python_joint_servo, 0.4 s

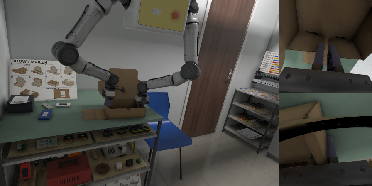R joints -26 3 -35 89 -14 -66 43, 112 -52 847, 0 0 -100, -7 -100 0, 9. L joints -7 38 -66 106 7 -71 -25, 130 188 893, 1 7 -100, -100 7 -1, 11. Torso joints 669. Base. Camera -872 464 1332, 85 -42 -31, -40 -91 13
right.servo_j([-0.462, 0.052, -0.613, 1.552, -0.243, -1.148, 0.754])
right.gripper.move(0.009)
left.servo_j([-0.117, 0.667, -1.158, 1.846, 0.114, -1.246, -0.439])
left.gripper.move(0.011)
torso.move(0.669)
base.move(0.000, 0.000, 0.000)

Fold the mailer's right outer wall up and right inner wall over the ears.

right.servo_j([-0.449, 0.049, -0.610, 1.509, -0.238, -1.119, 0.756])
right.gripper.move(0.024)
left.servo_j([-0.116, 0.666, -1.158, 1.837, 0.118, -1.241, -0.442])
left.gripper.move(0.013)
torso.move(0.667)
